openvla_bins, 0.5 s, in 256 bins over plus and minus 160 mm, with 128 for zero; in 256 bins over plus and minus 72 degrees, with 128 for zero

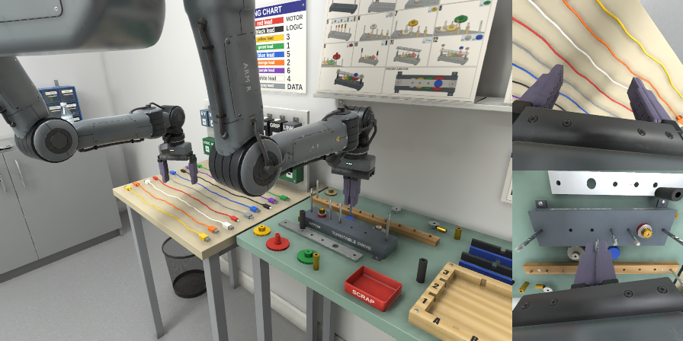R 247 76 834, 5 94 35, -80 -17 57, 5. L -253 28 1067, 5 94 35, -97 -4 25, 94. Base. Camera 1261, -5 -94 -35

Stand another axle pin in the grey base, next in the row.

130 141 124 128 128 128 0 128 128 128 128 128 128 255 128 128 128
